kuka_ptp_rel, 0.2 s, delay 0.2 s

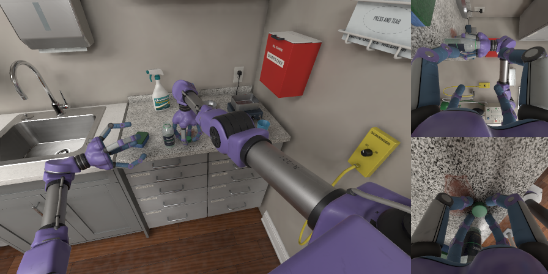R joints 73 2 14 34 -105 -113, 802 -291 918, 0 0 -100, -81 59 0, 47, tips 0 -34 179, 33 0 179, 0 33 179, -33 0 179. L joints 40 -3 54 -121 94 -70, 748 -36 1040, 17 -98 0, 70 12 71, 124, tips 0 72 179, 72 0 179, 0 -72 179, -72 0 179. Head -27 40. Camera 96 -39 1540, 69 -35 -64, -45 -89 0

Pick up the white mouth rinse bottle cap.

R: PTP_REL {A1 -0.09, A2 0.00, A3 0.18, A4 0.06, A5 -0.12, A6 0.06}
R: GRIP(37.2)
R: SET_middle({middle_x 0.0, middle_y -1.4, middle_z 0.1})
L: GRIP(124.6)
